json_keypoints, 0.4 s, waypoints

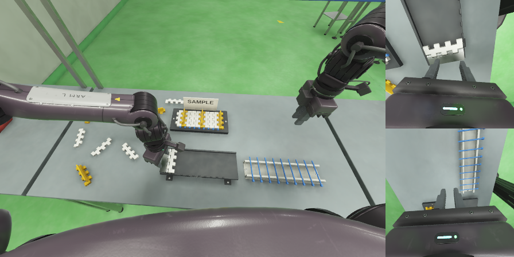R 422 -400 247, -1 0 -100, -99 17 0, 19. L 381 91 94, 0 0 -100, -90 44 0, 50. Base. Camera 127 -9 666, 56 -5 -83, -8 -100 0
{"right": {"points": [422.7, -400.1, 367.0, 441.3, -403.8, 246.9, 402.9, -397.1, 247.1]}, "left": {"points": [381.3, 91.5, 214.4, 350.1, 106.6, 94.3, 412.8, 76.3, 94.4]}, "base": [0.0, 0.0, 0.000]}

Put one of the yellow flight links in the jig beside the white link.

{"right": {"points": [423.1, -399.3, 367.3, 441.7, -403.0, 247.2, 403.2, -396.3, 247.3]}, "left": {"points": [381.1, 202.4, 214.4, 363.5, 232.1, 94.3, 398.2, 171.7, 94.5]}}
